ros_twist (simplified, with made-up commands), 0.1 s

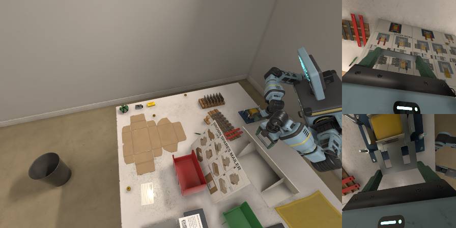R 426 99 71, 9 -18 -98, -88 -47 0, 96. L 502 416 221, 0 0 -100, -55 83 0, 95. Base. Camera 897 1072 1107, 18 -63 -75, -97 -24 -3

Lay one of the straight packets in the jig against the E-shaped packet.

right_twist: {linear: {x: 0.003, y: -0.011, z: -0.030}, angular: {x: 0.09, y: 0.03, z: 0.00}}
right_gripper: {position: 0.082}
left_twist: {linear: {x: 0.000, y: 0.000, z: 0.000}, angular: {x: 0.00, y: 0.00, z: 0.00}}
left_gripper: {position: 0.082}
cmd_vel: {linear: {x: 0.000, y: 0.000}, angular: {z: 0.00}}
